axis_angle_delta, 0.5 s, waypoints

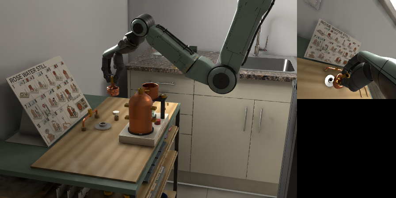R 614 -85 1099, 6 -2 -100, 90 -44 6, 9, tips 20 42 148, 31 71 150, 7 70 149, -14 52 68. Base. Camera 137 1228 1504, 23 -91 -33, -97 -25 1

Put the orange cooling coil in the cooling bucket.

position: -11.2 -9.4 5.7; rotation: -0.04 0.07 -1.00 8.2; gripper: 0.0; thumb: 0.0 1.1 -0.3; index: -0.1 -0.6 -0.2; middle: 0.0 -0.4 -0.2; ring: 0.0 -0.1 0.0
base: 0.0 0.0 0.0
